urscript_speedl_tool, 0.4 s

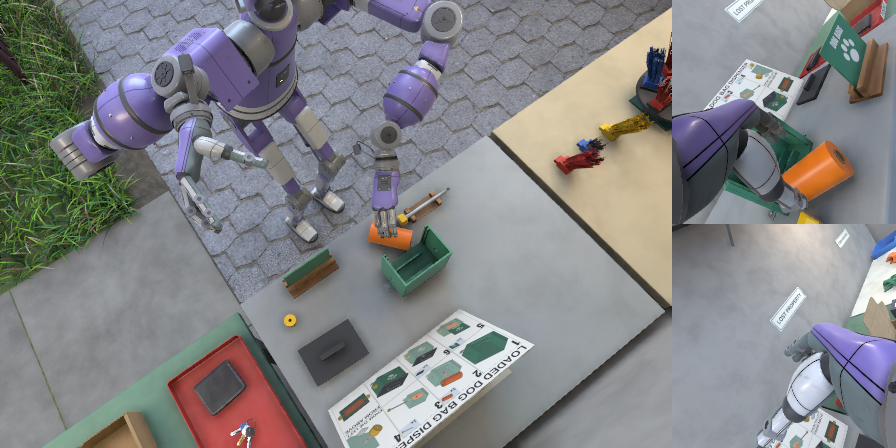R -195 604 298, 82 19 -54, -55 0 -84, 96, tips 15 -12 123, 21 106 124, 4 106 125, -13 107 122. L 52 1102 447, 20 91 -35, 20 31 93, 78, tips 15 0 125, 21 -93 126, 4 -93 126, -13 -94 122. Base. Camera 2037, -7 93 37, 100 7 0

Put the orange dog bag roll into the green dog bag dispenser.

speedl(in_tool([0.000, 0.000, 0.000, 0.00, 0.00, 0.00]), a=5) # right
rq_move(0) # right
set_thumb([0.000, 0.000, 0.000]) # right
set_index([0.000, 0.000, 0.000]) # right
set_middle([0.000, 0.000, 0.000]) # right
set_ring([0.000, 0.000, 0.000]) # right
speedl(in_tool([0.006, 0.008, 0.003, 0.01, 0.04, 0.09]), a=5) # left
rq_move(49) # left
set_thumb([0.000, 0.000, 0.000]) # left
set_index([0.000, 0.000, 0.000]) # left
set_middle([0.000, 0.000, 0.000]) # left
set_ring([0.000, 0.000, 0.000]) # left
set_base([0.000, 0.000, 0.000])
